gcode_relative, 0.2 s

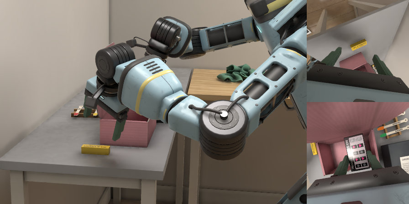R 515 -37 898, 38 0 -92, 2 -100 1, 54. L 566 232 879, 25 -43 -87, 81 -40 43, 95. Base. Camera 283 1466 1250, 12 -96 -24, -99 -13 2

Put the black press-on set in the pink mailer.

T1 G91 G1 X0.6 Y-0.4 Z-0.1 A0.0 B0.0 C0.0 S50.0
T2 G91 G1 X11.1 Y-11.0 Z-14.1 A0.9 B11.3 C11.5 S95.0
